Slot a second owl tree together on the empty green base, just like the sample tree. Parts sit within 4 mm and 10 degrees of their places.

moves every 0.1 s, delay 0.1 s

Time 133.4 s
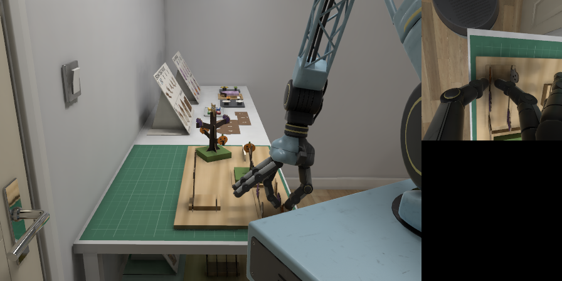C519 R551621482485597482401485503007t500483676i530624657m500514678r470624657e576449446

Rt500504500m500495500e495501501
Rt500505500m500495500
Rm500495500
R501499500t500503498m500494497
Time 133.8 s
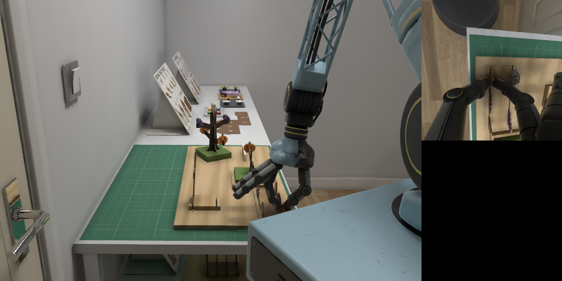C519 R551622482485597482401485503000t500487676i530624657m500510679r470624657e575450447

R500489500t500510495i500495504m500482491r500495504
R500476502500502500500t500518490i500493506m500472483r500493506
R498464508500510500500t500520489i500493506m500470482r500492506
R495459515500519500500t500520490i500492506m500470483r500492506
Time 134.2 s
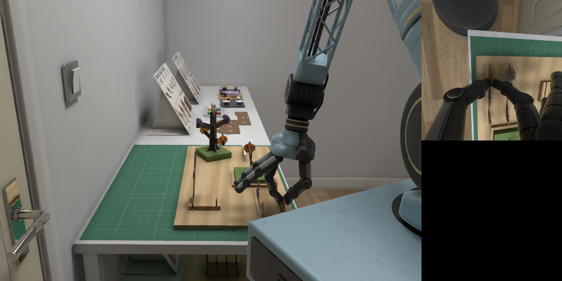C519 R551610485483597484402485513000t500489675i530618663m500508677r470617663e575444441

R493464521500525500500i500492506r500492506
R493472523499528500500i500492506r500492505
R493480524499529500500i500492505r500492505
R492484524500529500500i500492505r500492505
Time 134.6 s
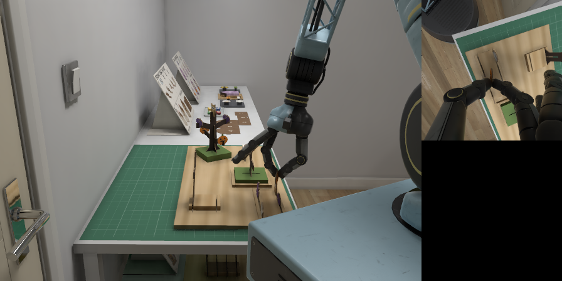C519 R548600494479597490413486547000t500489675i530609669m500508677r470608669e572437434

R493487524500529500500i500493504r500492505
R492489523500529500500i500493504r500492505
R492492524500529500500r500493504
R492494523501529500500
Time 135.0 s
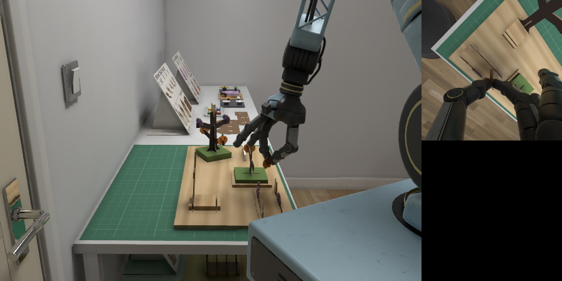C519 R544595505478597501446487583000t500489675i530600674m500508677r470599675e566436433

R492497523501529501500i500497501
R492498523501529501500
R493502523500529500500i500497501e475507502
R492507522500527500500i500496501r500499500e473510504
